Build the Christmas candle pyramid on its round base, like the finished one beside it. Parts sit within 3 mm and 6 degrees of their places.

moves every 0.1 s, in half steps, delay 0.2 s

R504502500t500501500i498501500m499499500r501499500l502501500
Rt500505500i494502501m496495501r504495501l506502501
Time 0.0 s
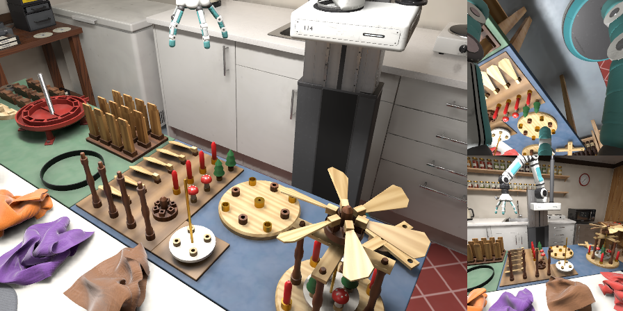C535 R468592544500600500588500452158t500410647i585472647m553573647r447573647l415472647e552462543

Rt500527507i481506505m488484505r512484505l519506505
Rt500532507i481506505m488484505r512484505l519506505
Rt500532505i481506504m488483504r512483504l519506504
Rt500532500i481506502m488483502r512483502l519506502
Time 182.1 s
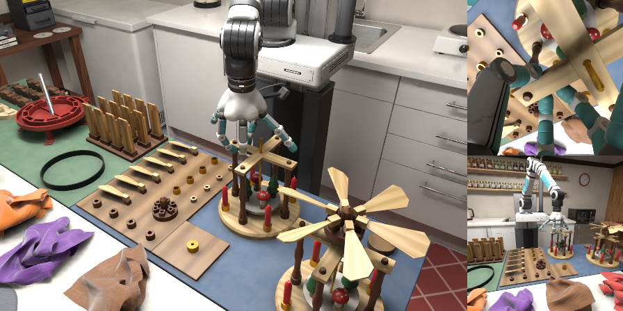C535 R502623434500600502442502418024t500481647i612464629m511518647r489517647l388464629e522496516

Rt500489500m505507500r495507500
Rt500489497m505507499r495507499
Rt500489497
Rt500490499m505506500r495506500
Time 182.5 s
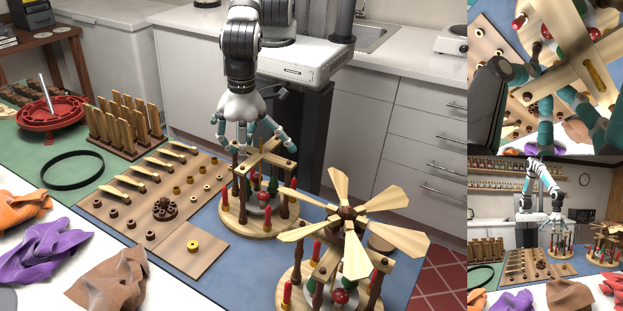C535 R502623434500600502442502418034t500475646i612464629m514521646r486521646l388464629e522496516

Rt500496502m503503501r497503501
Rt500500502m501501501r499501501
Rm500499501
Rt500502501r500499500
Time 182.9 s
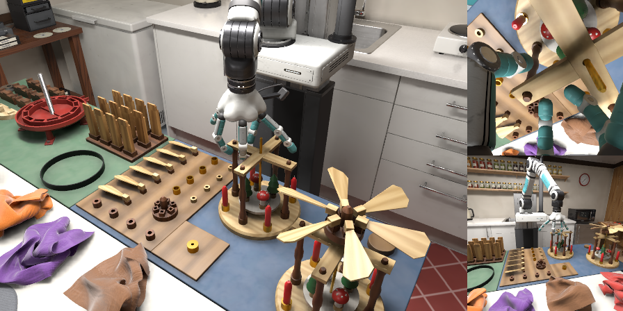C535 R502623434500600502442502418048t500467646i612464629m518526646r482526647l388464629e522496516

hold
Rt500501500
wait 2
R501486504
R501472504
R493454502
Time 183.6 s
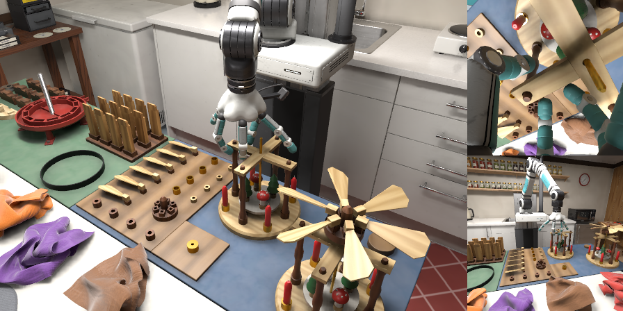C535 R502623434500600502442502418045t500470647i612464629m518525647r482525647l388464629e522495517

R480442498
R454454495
R428474490
R411494485
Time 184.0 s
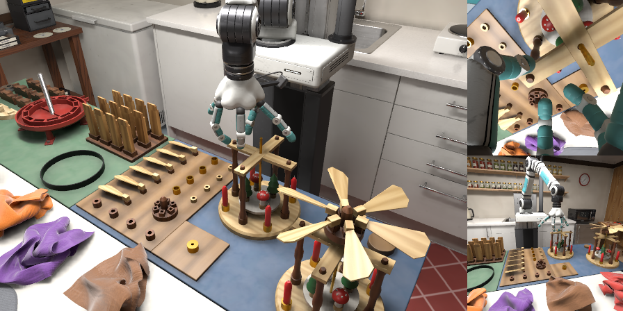C535 R500614434500600502442502418045t500470647i612464629m518525647r482525647l388464629e523493521

R407508484
R414528488498500501500
R424548491
R432566491
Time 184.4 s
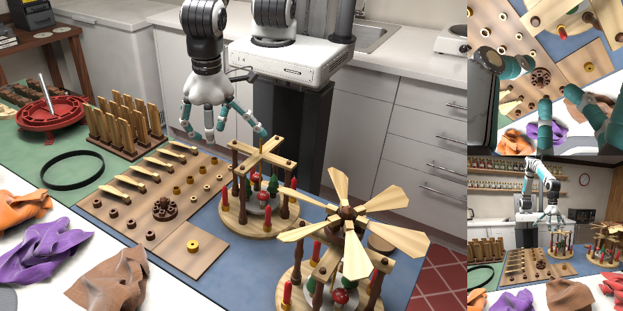C535 R479612430501600502442502418045t500470647i612464629m518525647r482525647l388464629e514498515

R438578491
R440582491498502501500
R441582494
R445578495
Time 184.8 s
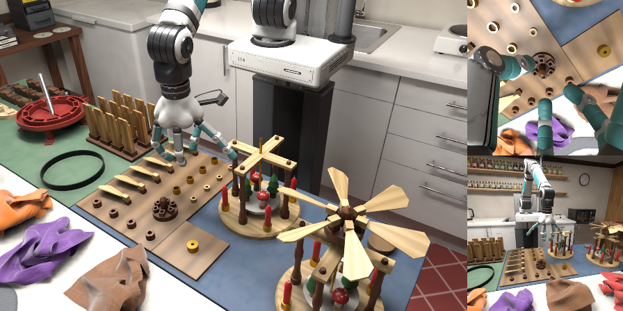C535 R465627427501600501442501418045t500470647i612464629m518525647r482525647l388464629e505507506

R454572495
R471554498
R487532501
R497514503
